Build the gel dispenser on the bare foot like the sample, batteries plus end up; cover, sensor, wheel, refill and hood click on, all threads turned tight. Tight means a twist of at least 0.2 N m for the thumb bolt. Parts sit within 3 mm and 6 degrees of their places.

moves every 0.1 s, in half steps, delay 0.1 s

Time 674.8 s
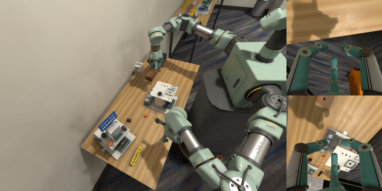C553 R510661438500600500591500458038t500473646i523514647m477514646e560608485 L525686315500600500509500600034t500525647i522488647m478487647e559624253

R487488619501398502500
R487488619501398502500
R488490621500400500500
R487492619500400500500
R490508611501404502500
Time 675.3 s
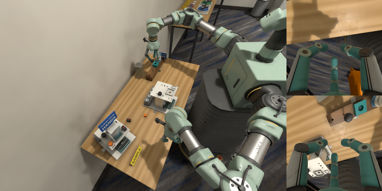C553 R507660462500600499596500527038t500473646i523514647m477514646e569604494 L525686315500600500509500600034t500525647i522488647m478487647e559624253

R491538599501414502500
R495558573503432501500
R498568544502456499500
R500554518502476499500
hold
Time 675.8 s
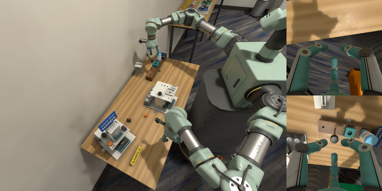C553 R505668479500600500571500570038t500473646i523514647m477514646e573607498 L525686315500600500509500600034t500525647i522488647m478487647e559624253

R502512499501496502500
hold
hold
hold
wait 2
R504498498
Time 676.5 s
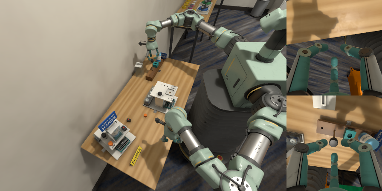C553 R505672479500600500569500572038t500473646i523514647m477514646e573609499 L525686315500600500509500600034t500525647i522488647m478487647e559624253

hold
R503496496
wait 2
R503512496
R503528496
R503540496
R504540498t500504500i496498500m503498500
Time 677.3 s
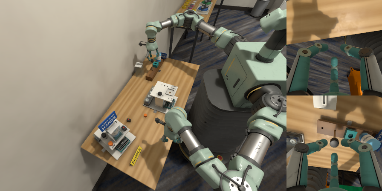C553 R505673478500600500569500572038t500473646i523514647m477514646e573610499 L525686315500600500509500600034t500525647i522488647m478487647e559624253

R504526498i495497500m504497500
Rt500504500
R502502499t500504500i495497500m504498500
Rt500504500i495497500m504498500
Rt500504500i495497500m504498500
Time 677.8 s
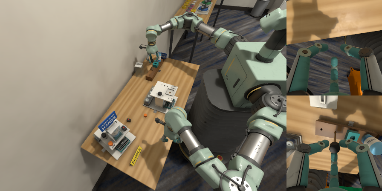C553 R505679478500600500569500572028t500478646i519511647m480511646e573613499 L525686315500600500509500600034t500525647i522488647m478487647e559624253

Rt500504500i497498499m502499500
Rt500503499i494497497m505497498
Rt500511495i484491491m515491492
Rt500518490i475486484m524486485
R502494499t500520489i473485482m527485483
R504474498
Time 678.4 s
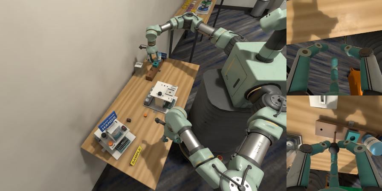C553 R505679478500600500569500572021t500482646i515508646m483510646e573613499 L525686315500600500509500600034t500525647i522488647m478487647e559624253

R504450498m526486483
R502426499500498500500
R504410498499492498500
R503390496500474500500
R505374488500452500500
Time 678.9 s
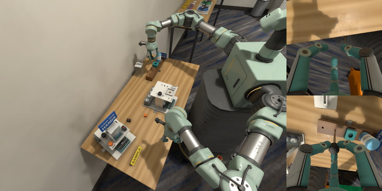C553 R505670478500600500568500573020t500482646i515508646m483510646e573608498 L525686315500600500509500600034t500525647i522488647m478487647e559624253

R513374464500428500500
R522388434500410500500
R533414407500398500500
R537436389500394500500
R540452378500392500500
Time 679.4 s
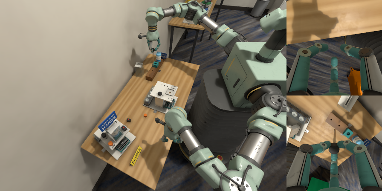C553 R507647469500600500526500596020t500482646i515508646m483510646e574594494 L525686315500600500509500600034t500525647i522488647m478487647e559624253

R540458373500392500500
R542460372500392500500
R542460372500392500500
R542460372500392500500
R542458372500392500500
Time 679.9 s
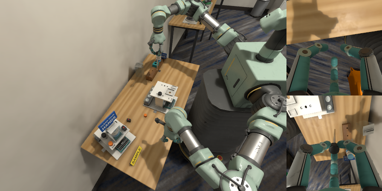C553 R515638444500600500452499588020t500482646i515508646m483510646e571586487 L525686315500600500509500600034t500525647i522488647m478487647e559624253

R542460372499392498500
R543466374499394498500
R540492382499402498500
R535522398500414500500
R524548433500438500500
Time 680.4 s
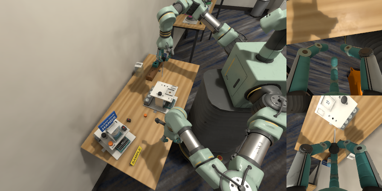C553 R523632418500600500405500532020t500482646i515508646m483510646e565579474 L525686315500600500509500600034t500525647i522488647m478487647e559624253

R514558466498462501500
R506544490
R504524500
hold
R503500501500500500500
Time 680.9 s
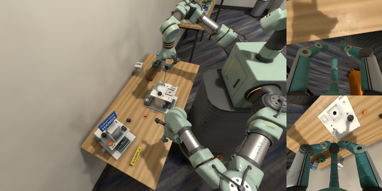C553 R525641409500600500400500503020t500482646i515508646m483510646e560583471 L525686315500600500509500600034t500525647i522488647m478487647e559624253

hold
hold
R501502502501500497500i474487483
R501508502504500495500
hold
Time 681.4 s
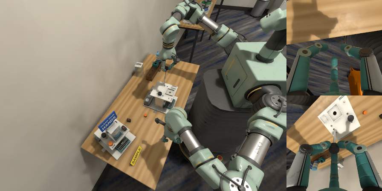C553 R525641409500600500400500503020t500482646i515508646m483510646e560583471 L525686315500600500509500600034t500525647i522488647m478487647e559624253

R501504502
hold
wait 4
R504498503
R505498504
hold
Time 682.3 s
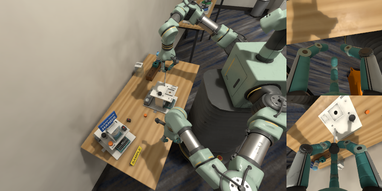C553 R525643409502600502400502503020t500482646i515509646m483510646e559583469 L525686315500600500509500600034t500525647i522488647m478487647e559624253

hold
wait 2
R502498499
R501498497
R501500497
R502502499
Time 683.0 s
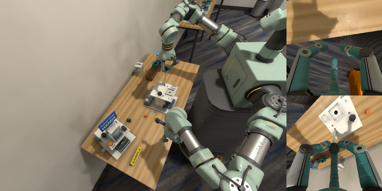C553 R525643410502600502400502503020t500482646i515509646m483510646e559583470 L525686315500600500509500600034t500525647i522488647m478487647e559624253

hold
R503506501
R504514503
R502522504
R502520504
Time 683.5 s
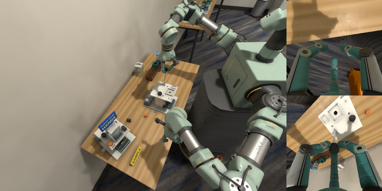C553 R525644409502600502400502503020t500482646i515509646m483510646e559584469 L525686315500600500509500600034t500525647i522488647m478487647e559624253

hold
R503502501m527486482
hold
hold
R503518501
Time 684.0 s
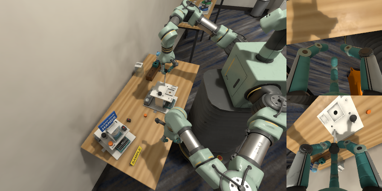C553 R525647409502600502400502503020t500482646i515509646m483510646e558586470 L525686315500600500509500600034t500525647i522488647m478487647e559624253

R503540501
R503570501
R501588502
R502600504
R504602503
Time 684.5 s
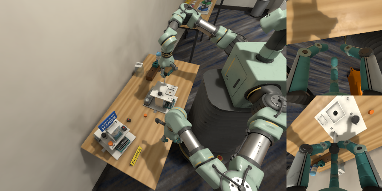C553 R525656409502600502400502503020t500483646i515509646m483510646e556591471 L525686315500600500509500600034t500525647i522488647m478487647e559624253

R504594503
R503580501
R503560501
R503542501
R503522501
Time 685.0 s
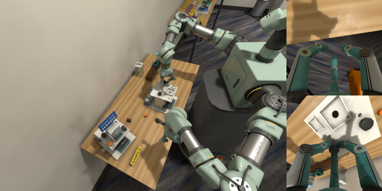C553 R525675409502600502400502503020t500483646i515509646m483510646e552602471 L525686315500600500509500600034t500525647i522488647m478487647e559624253

hold
hold
hold
R500498500500548500500
R498498501500598500500
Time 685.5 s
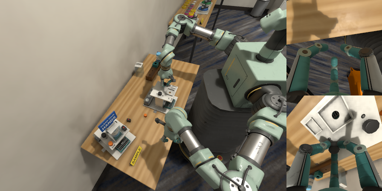C553 R525678409502600502400502503020t500482646i515508646m484510646e552604471 L525686315500600500509500600034t500525647i522488647m478487647e559624253

R499498503498636501500
R499498503498650501500e499536512
R499498503500654500500
R499498503500656500500
R501498502500656500500
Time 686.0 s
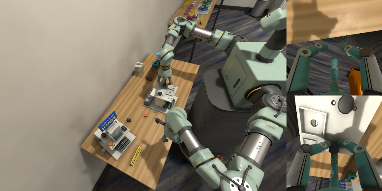C553 R525678410503600500435502576020t500482646i515508646m484510646e552609473 L525686315500600500509500600034t500525647i522488647m478487647e559624253

R501498502500658500500e500540509
R502498504500658500500
R502498504500658500500i474488484m526484483
R503498501500656500500
R503498501500656500500
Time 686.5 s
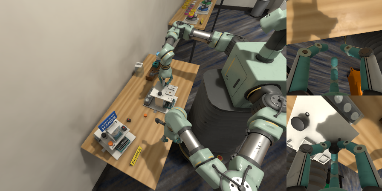C553 R525678410501600498538502592020t500482646i515509646m484510646e552617476 L525686315500600500509500600034t500525647i522488647m478487647e559624253

R503498501500656500500
R503498501500656500500e498544496 Le496500502
R503498501500656500500
R504498500501656502500
R504498498501658502500
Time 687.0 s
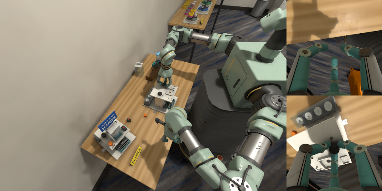C553 R525678410499600498600502509020t500482646i515509646m484510646e552624476 L525686315500600500509500600034t500525647i522488647m478487647e559624253

R504498498500658500500
R502498499498656501500
R502498499498656501500
R501498497500656500500e493546479
R501498497500656500500
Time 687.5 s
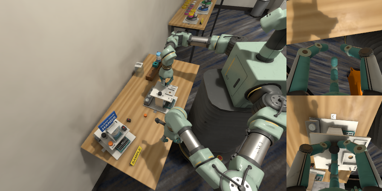C553 R525678410497600500553502415020t500482646i515509646m484510646e551632474 L525686315500600500509500600034t500525647i522488647m478487647e559624253

R501498497500654500500e494534480
R499498498500652500500
R499498498500652500500
R499498498500648500500
R500498500501612502500m525484482
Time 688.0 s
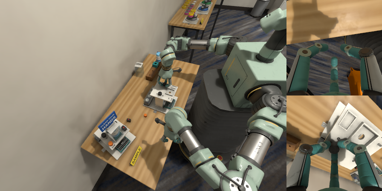C553 R525678410500600502451502413020t500482646i515508646m484510646e551639471 L525686315500600500509500600034t500525647i522488647m478487647e559624253

R500498500501566502500
hold
hold
hold
hold
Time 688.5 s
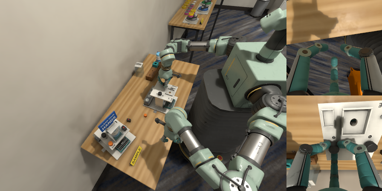C553 R525678410500600503415502447020t500482646i515508646m484510646e550643469 L525686315500600500509500600034t500525647i522488647m478487647e559624253

R500498500500494500500t500511495i485493492m515490492
R501498502500480500500t500501500i498499500m502499500e498488501
R501498502500440500500t500499500i501501500m499501500e499464512
R502498504497398499500t500498500i502501500m498502500
R502498504495368498500t500497499i503502499m498502499
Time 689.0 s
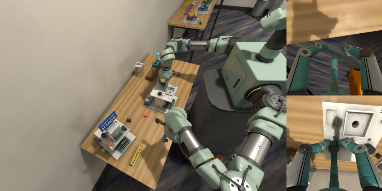C553 R525678409500600503426502433024t500480647i516509647m482510647e550641470 L525686315500600500509500600034t500525647i522488647m478487647e559624253

R502498504495354498500m497502499
R501496502497350499500i503501500m498501500
R501496502497348499500i502501500
R503496501500348500500i501500500
R503496501500348500500i502501500
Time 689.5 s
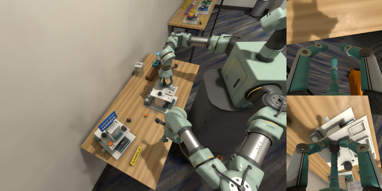C553 R525678410500600500518500402030t500477646i520511646m479512646e551631474 L525686315500600500509500600034t500525647i522488647m478487647e559623253

R504496503500348500500t500499501i502501500
R504498503500348500500m499500500
R503498501500348500500t500498501
R503498501500348500500
R501496502500348500500
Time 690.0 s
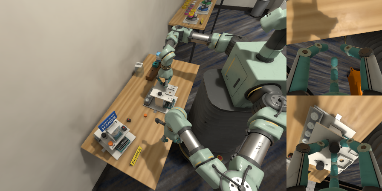C553 R525678410500600500595500468033t500476647i522512646m479512646e551622475 L525686315500600500509500600034t500525647i522488647m478487647e559623253

R501496502500346500500
R501498502500346500500
R503498501500348500500
R503498501500348500500
R503496501500348500500
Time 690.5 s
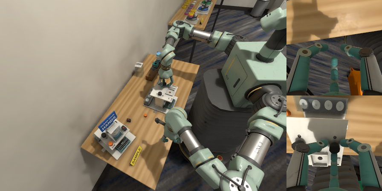C553 R525678410500600500573500568034t500475647i522512646m478512646e552614474 L525686315500600500509500600034t500525647i522488647m478487647e559623253

R503496501500348500500
R503496501500348500500
R503498501500348500500
R503498501500346500500
R501498502500346500500
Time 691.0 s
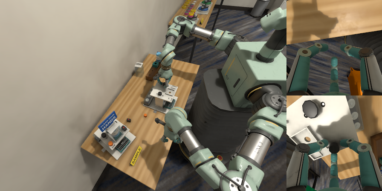C553 R525678410500600500476499597034t500475647i522512646m478512646e552608473 L525686315500600500509500600034t500525647i522488647m478487647e559623253

R503498501500348500500
R503498501500348500500
R503498501500348500500e502486495
R504498503500348500500
R501496502500354500500t500504500i497498500m503499500
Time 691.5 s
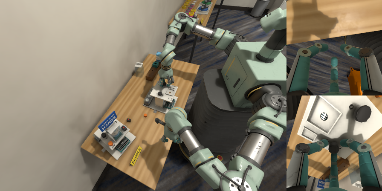C553 R525678410500600500403500526034t500475647i522512646m478512646e553603472 L525686315500600500509500600034t500525647i522488647m478487647e559624253

R501496502500394500500t500505500i496498500m504498500
R501496502500440500500t500505500i496498500
Rt500505500i496498500m504498500
Rt500500499i496498500m504498500
Rt500499499i496498500m504498500
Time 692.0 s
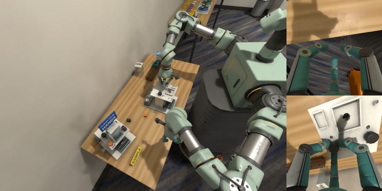C553 R525678410500600500405500469025t500479647i517510647m482510646e553600472 L525686315500600500509500600034t500525647i522488647m478487647e559624253

Rt500505498i496498498m504498498
Rt500515495i486492493m513493493
Rt500522490i477487485m522488486
R503498501t500523488i475485482m524486483
R503498501500508500500m524485483
R501498502500548500500t500521489
R501498502500592500500i476485483m523485484
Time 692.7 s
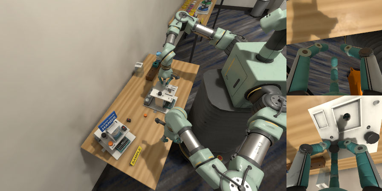C553 R525678410500600500405500470020t500481646i515509646m485509646e553600472 L525686315500600500509500600034t500525647i522488647m478487647e559624253

R503498501500628500500
R503498501500644500500
R503498501500650500500
R503498501500652500500
R503498501501652502500
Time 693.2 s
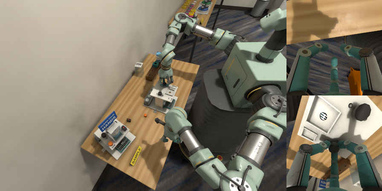C553 R525678410500600500412500548020t500481646i515509646m485509646e553604473 L525686315500600500509500600034t500525647i522488647m478487647e559624253

R502498499501652502500
R502498499501652502500
R502498499498652501500
R502498499498652501500
R500498500500652500500e497540506
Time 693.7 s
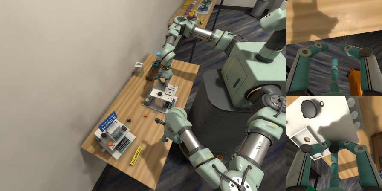C553 R525678410500600500499500600020t500482646i515509646m485510646e552609474 L525686315500600500509500600034t500525647i522488647m478487647e559624253

R500498500500652500500
R500498500500654500500
R500498500501654502500
R500498500501654502500i476483483m523484484
R500498500500652500500
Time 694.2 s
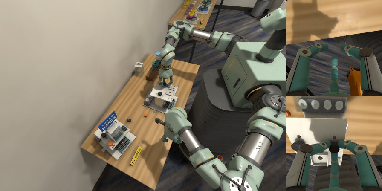C553 R525678410500600500587500549020t500482646i515510646m485510646e552616475 L525686315500600500509500600034t500525647i522488647m478487647e559624253

R500498500500652500500
R500498500500652500500
R500498500500652500500
R500498500500652500500
R501498502500652500500
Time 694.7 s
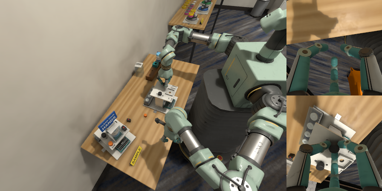C553 R525678410500600500585500447020t500482646i516509646m485510646e551623475 L525686315500600500509500600034t500525647i522488647m478487647e559624253

R501498502500652500500
R501498502500652500500m522483484
R501498502500654500500
R501498502500654500500e499548489
R501498502500652500500
